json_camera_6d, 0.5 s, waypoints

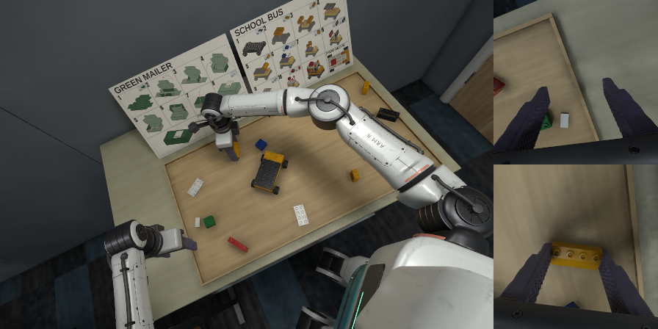R -46 -55 908, 17 39 90, -6 -91 41, 63. L -195 249 723, 17 39 90, -96 27 6, 73. Base. Camera 811, -17 -39 -90
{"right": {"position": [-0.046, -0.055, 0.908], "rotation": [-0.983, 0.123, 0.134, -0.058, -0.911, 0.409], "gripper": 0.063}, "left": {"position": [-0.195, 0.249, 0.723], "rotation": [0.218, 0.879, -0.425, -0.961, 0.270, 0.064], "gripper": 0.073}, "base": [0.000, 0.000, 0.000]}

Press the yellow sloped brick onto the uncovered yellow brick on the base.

{"right": {"position": [-0.048, -0.059, 0.898], "rotation": [-0.984, 0.121, 0.131, -0.057, -0.910, 0.410], "gripper": 0.053}, "left": {"position": [-0.195, 0.249, 0.723], "rotation": [0.218, 0.879, -0.425, -0.961, 0.270, 0.064], "gripper": 0.073}, "base": [0.000, 0.000, 0.000]}
